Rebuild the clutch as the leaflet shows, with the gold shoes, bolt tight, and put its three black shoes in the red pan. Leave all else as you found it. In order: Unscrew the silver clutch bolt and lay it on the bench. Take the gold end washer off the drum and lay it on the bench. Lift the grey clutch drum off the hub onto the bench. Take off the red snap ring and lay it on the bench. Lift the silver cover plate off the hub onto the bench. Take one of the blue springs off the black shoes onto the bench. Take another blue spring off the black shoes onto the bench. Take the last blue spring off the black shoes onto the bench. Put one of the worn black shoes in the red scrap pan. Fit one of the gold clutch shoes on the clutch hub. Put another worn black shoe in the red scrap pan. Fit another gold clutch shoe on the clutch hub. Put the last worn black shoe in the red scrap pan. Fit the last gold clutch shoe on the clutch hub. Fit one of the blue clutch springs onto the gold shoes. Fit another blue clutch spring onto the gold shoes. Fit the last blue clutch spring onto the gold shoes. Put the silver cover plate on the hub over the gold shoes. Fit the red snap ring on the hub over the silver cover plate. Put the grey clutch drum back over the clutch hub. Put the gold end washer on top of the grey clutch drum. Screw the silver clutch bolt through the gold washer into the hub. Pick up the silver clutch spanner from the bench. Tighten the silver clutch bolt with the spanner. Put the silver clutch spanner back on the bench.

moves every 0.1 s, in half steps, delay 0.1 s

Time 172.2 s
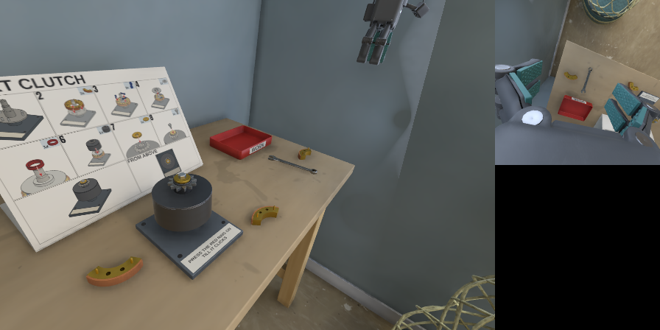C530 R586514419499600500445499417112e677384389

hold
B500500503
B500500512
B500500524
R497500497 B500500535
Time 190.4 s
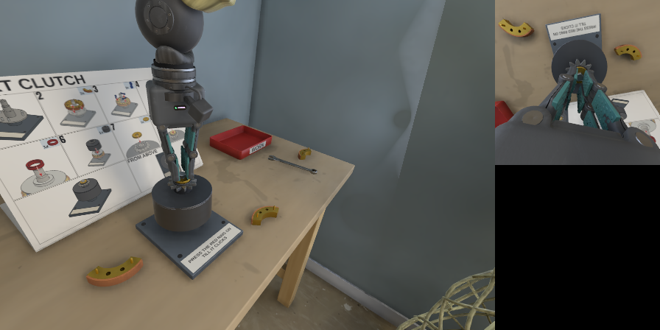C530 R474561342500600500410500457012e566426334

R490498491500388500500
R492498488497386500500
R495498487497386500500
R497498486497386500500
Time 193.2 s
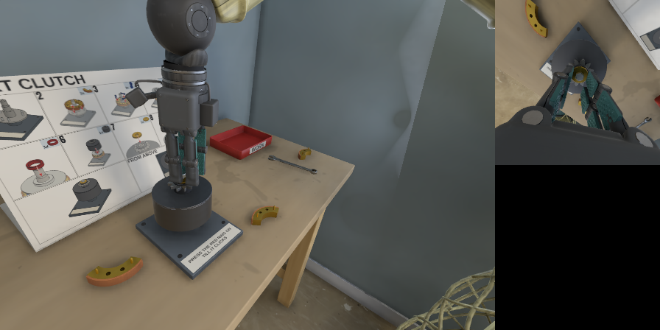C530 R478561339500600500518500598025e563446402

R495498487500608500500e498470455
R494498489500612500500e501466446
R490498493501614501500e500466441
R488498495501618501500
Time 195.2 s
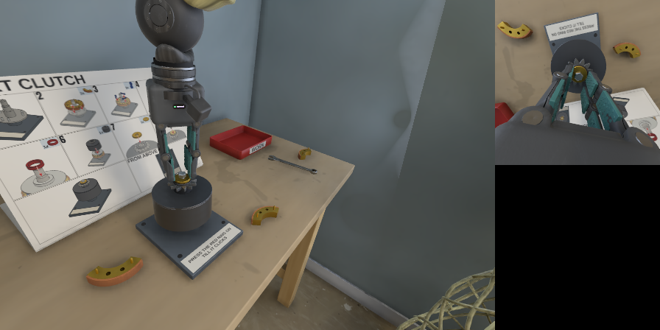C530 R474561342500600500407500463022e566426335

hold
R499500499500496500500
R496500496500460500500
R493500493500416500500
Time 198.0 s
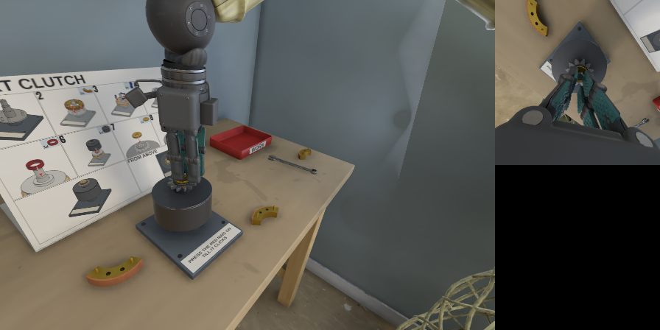C530 R478560339500600500515500599013e563447404

hold
hold
R501498499500504500500
R498498496500536500500
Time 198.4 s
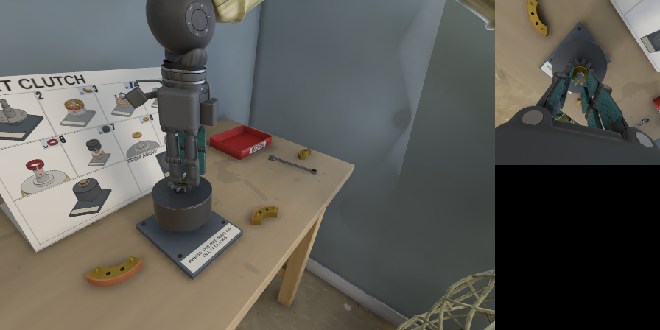C530 R478561339500600500515500599025e563447404

R497500492501580501500
R495500487501604501500
R494498486501612501500
R490498491500614500500e499468445
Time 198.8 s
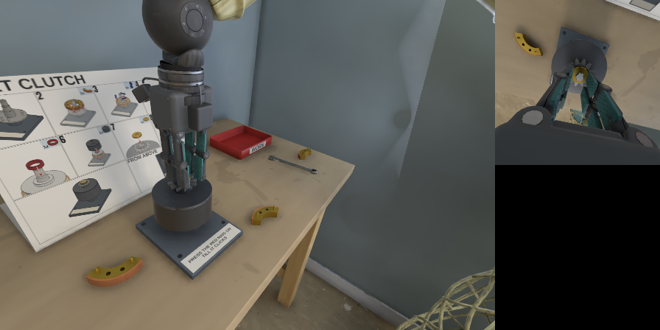C530 R477561337500600500568500573025e562442396

R488498495499616501500e499472445
R489498498501618501500e502470439
R489498498501620501500
R487498499501620501500
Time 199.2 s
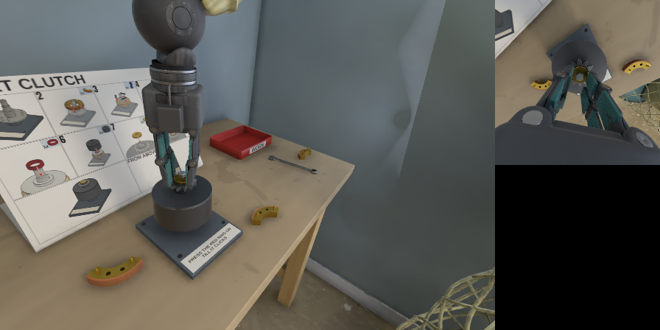C530 R475561336500600500600500494025e562435384

R487498505501618501500
R490500507500618500500
R493500510500618500500
R495500512501618501500
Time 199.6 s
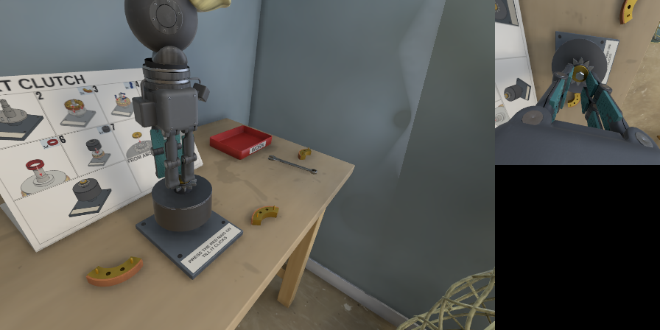C530 R472561337500600500566500425025e563430369

R498498511501618501500
R500498511501620501500
R503498511500620500500e507492433
R506500511500618500500e507494433
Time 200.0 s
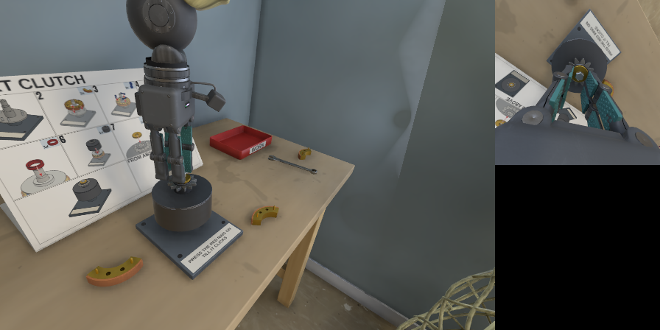C530 R472561340500600500483500401025e564426352

R509500511501618501500e508496426
R509498505501602501500
R507498501500572500500
R504500501500540500484
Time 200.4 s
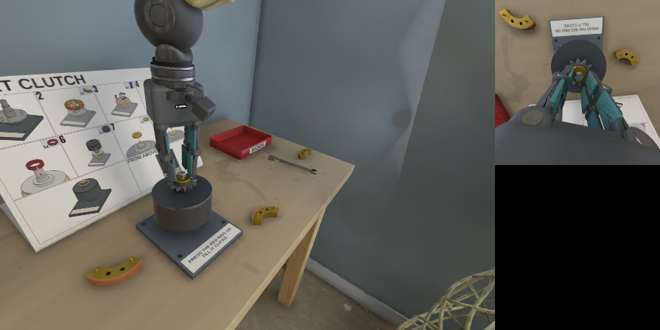C530 R473560342500600500412500453025e566425338

hold
hold
hold
R496500499500474500500
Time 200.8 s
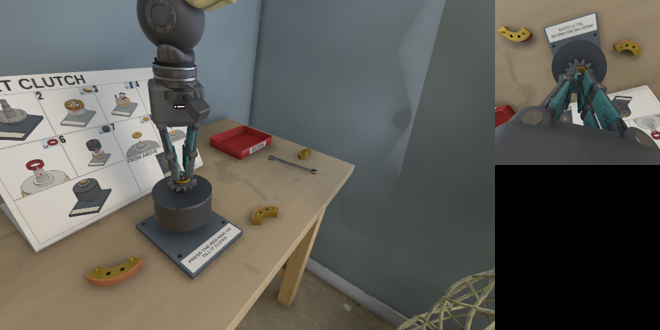C530 R474560342500600500407500464012e566426335

R493500496500430500500
R490500493500398500500
R490500491500388500500
R492500488500386500500
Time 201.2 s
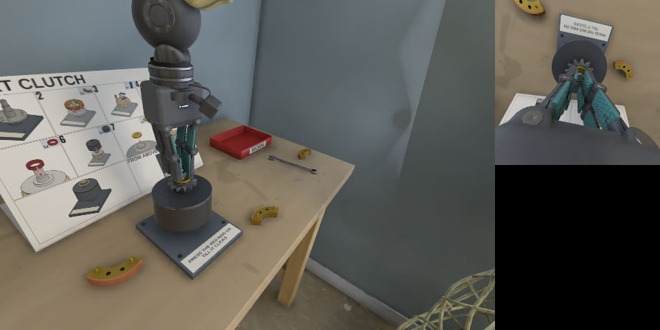C530 R473560341500600501438500421012e565426342

R494500486499386499500
R497500486499386499500
R499500486497386500500
R502498486497386500500
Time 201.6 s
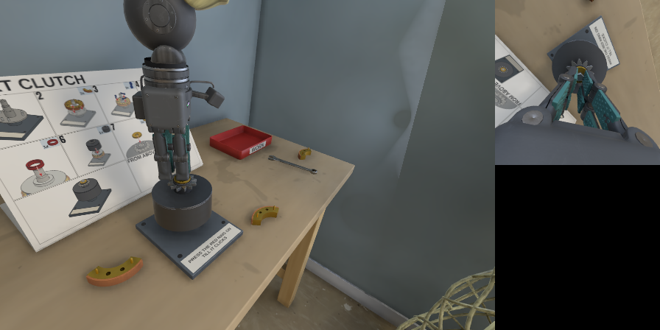C530 R472560339500600501517501401012e564427356

R504498487497384500500
R505498488497386500500e495524582
R508498491497386500500
R510498493497386497500
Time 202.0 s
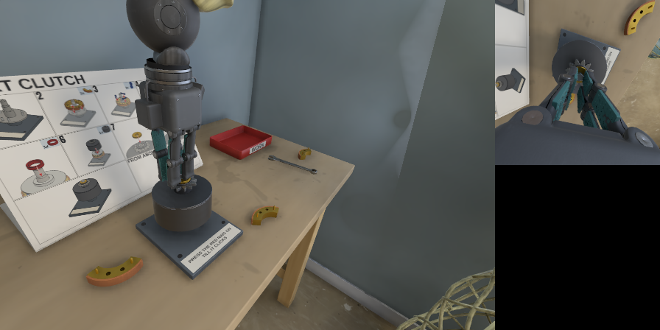C530 R473560337500600501584501446012e563430371

R511498494497386497500
R511498497499386499500
R511498500497386500500
R511498502499386499500
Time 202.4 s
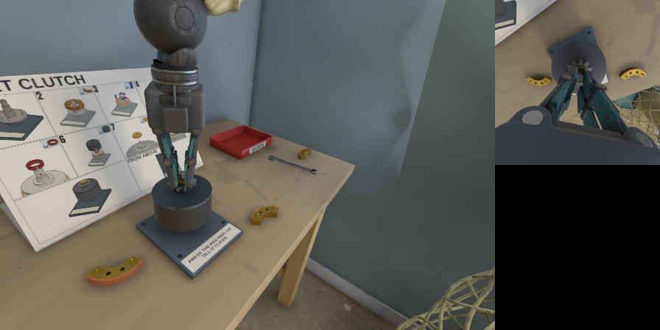C530 R476560336500600501596500528012e563435385

R510498504499388499500e499540567
R509498505499388499500e499544567
R506498508499388499500
R505498507500412497500
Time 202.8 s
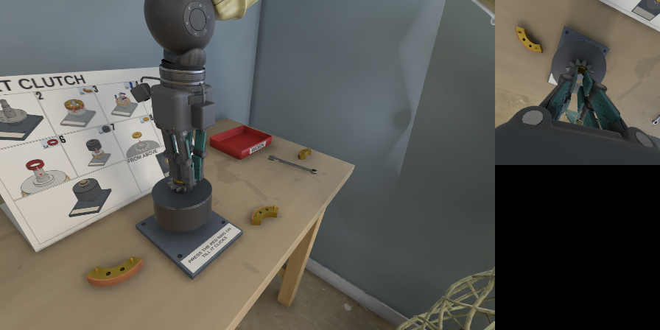C530 R478560338499600501543500590012e563443398

R503498503500456497500
hold
hold
R501498499500502500513
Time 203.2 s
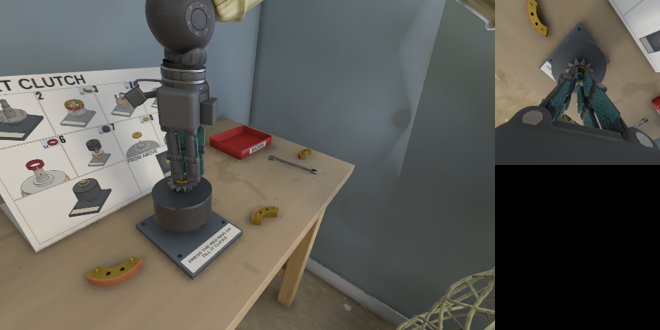C530 R478560339500600501515499599012e563447403

hold
hold
R501500499
R501500499500506500500
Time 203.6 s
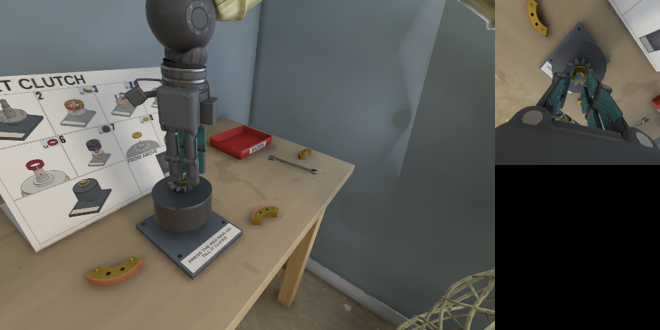C530 R478560339500600501516499599025e563447403

R500500494500544500500
R497500489499586501500
R494498486500606503500e498470455
R493496490501612501500
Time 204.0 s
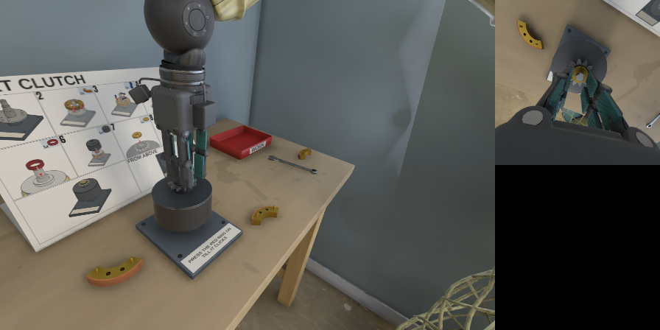C530 R478561337500600500555500583025e563444399

R490498493500616500500
R488500495500618500500
R487500496500618500500
R489498498501618501500
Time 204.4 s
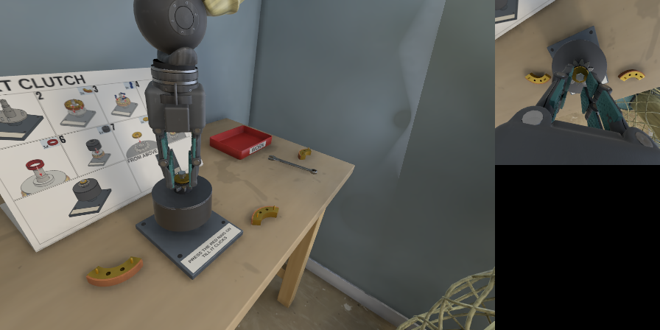C530 R475560336500600500599500511025e562437387

R489498500501620501500
R487498505501620501500e503478435
R490500507500620500500
R493500510500618500500
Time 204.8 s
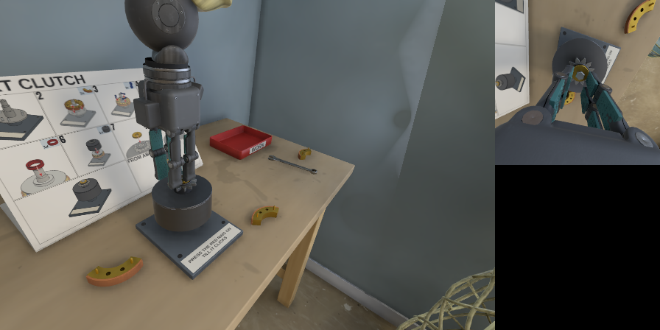C530 R473560337500600500571500429025e563431372

R495498512501618501500
R498498511501618501500
R502498510501618501500
R505500513501618501500
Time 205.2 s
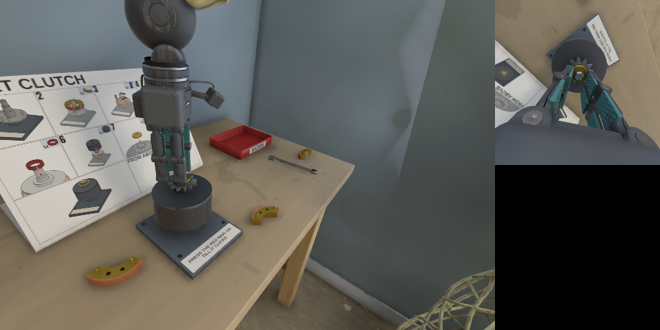C530 R472560339500600500489500401025e564427357

R506500511500618500500
R509498508500618500500
R509498505500596500500
R507500504500566500484
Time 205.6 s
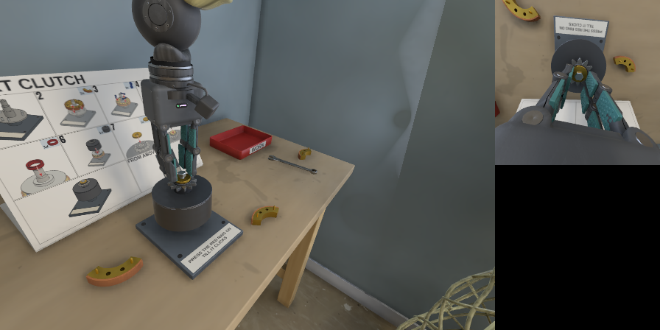C530 R473560342500600500417500444025e566426341

R504500504501534499500e502500483
R501500501
hold
hold
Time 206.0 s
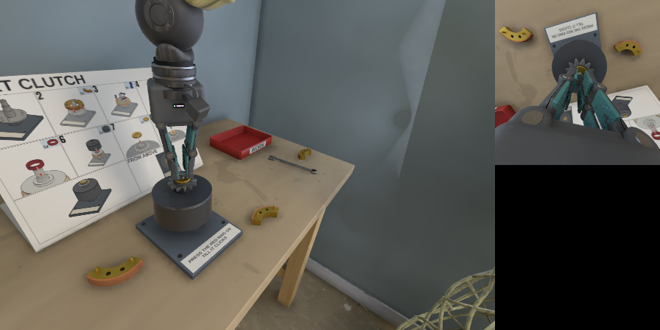C530 R474560342501600500407500464012e566426335

R497500497501466501500
R491500495500420500500
R491500492499394499500
R491500489497388500500
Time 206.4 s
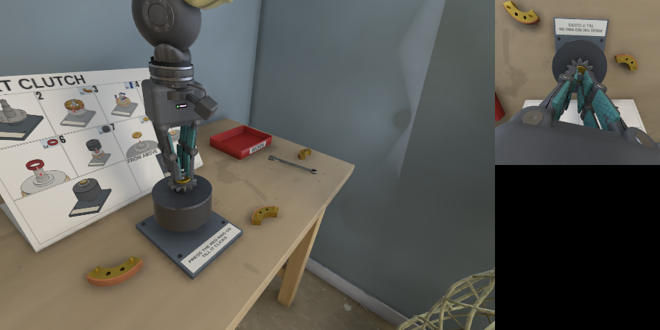C530 R473560342500600501420501440012e566426340

R492500488497386500500
R495500487497386500500
R497500486497386500500
R499500486497386500500
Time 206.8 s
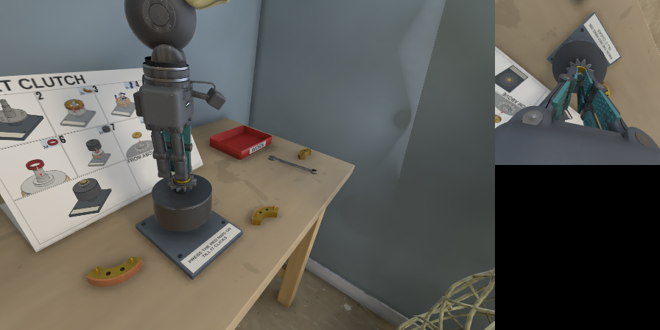C530 R472560339500600501502501400012e564427354

R502500486497386500500
R505500488497388500500e495520579
R507498490497388497500e495524582
R508498491497386497500e496528578
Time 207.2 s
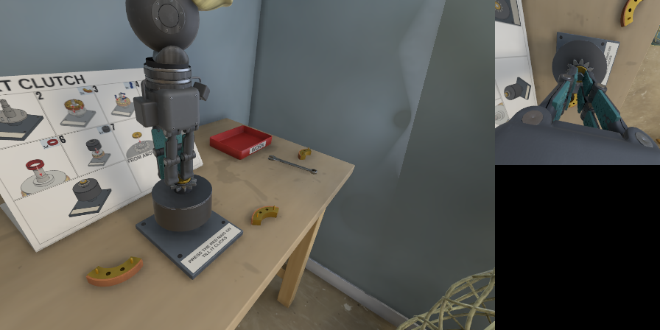C530 R473560337500600501568501427012e563429369

R511498494499386499500e497528574
R513498495497386500500e499528572
R513498498497386497500e499532569
R511498500497386497500e499534567
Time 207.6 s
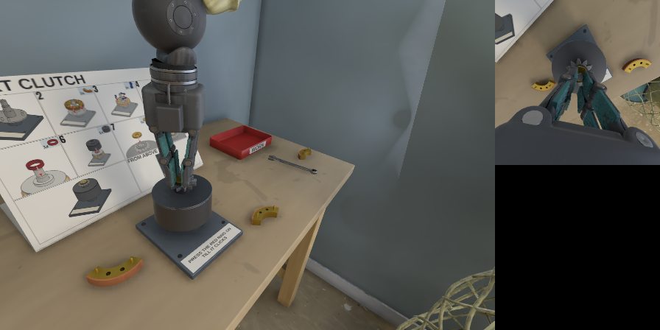C530 R475560336500600501600500502012e563435383

R510498504499388499500e500536565
R509498505499390499500
R507498504499422499500
R503496500499464499500
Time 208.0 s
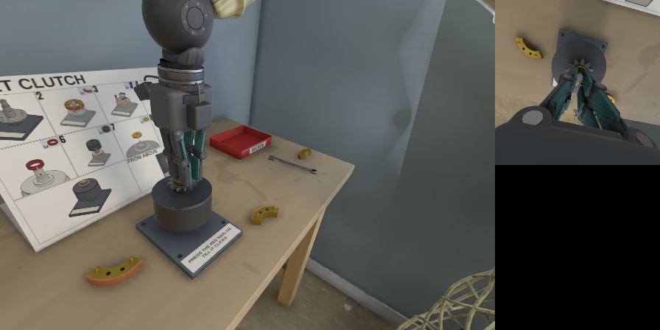C530 R477560338500600500559500581012e563442397

R503494497
R501494499
R501494499
R501496499500502500500
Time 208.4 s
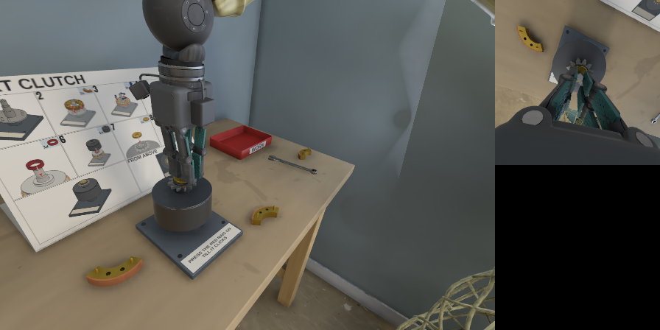C530 R478559338500600500552500585012e563443399

hold
hold
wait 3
R501500501
hold
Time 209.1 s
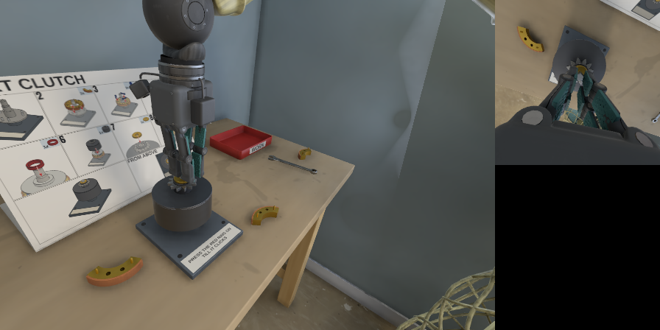C530 R478559338500600500553500585012e563443399

hold
hold
R501482499
R505466494
R520470478
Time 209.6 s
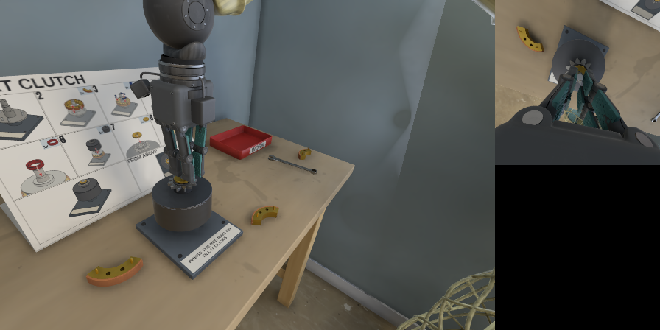C530 R478558338500600500553500585012e563442399

R536490457
R550520440
R561550431e489496465
R561572431e480508460
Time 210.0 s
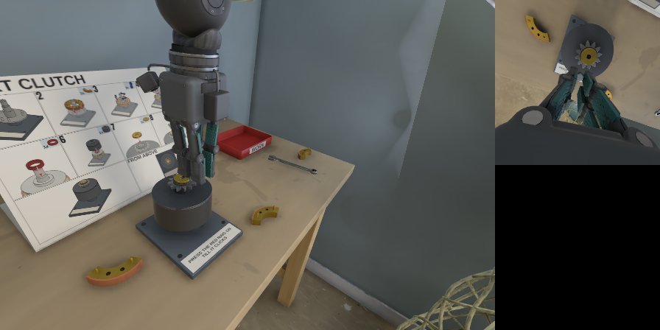C530 R485556330500600500553500585012e565438396

R557584435e474514452
R550584443e472518450
R545578451e474520454
R532566465e477522463
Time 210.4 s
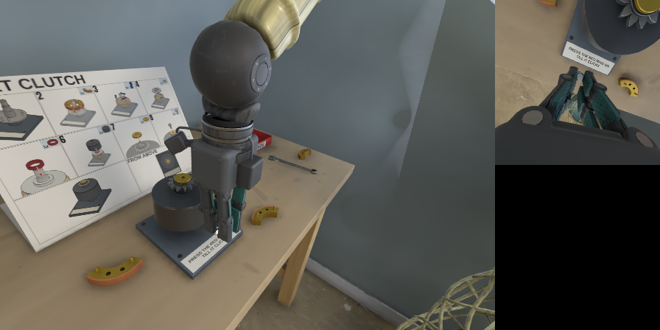C530 R497573316500600500553499585012e560440385

R520558478
R509548490
R503538497
R500520500
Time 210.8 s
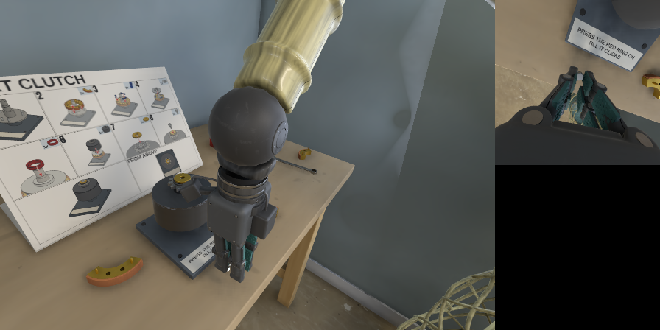C530 R502585310500600500553500585012e555445378

hold
hold
hold
R501500499
R501504499
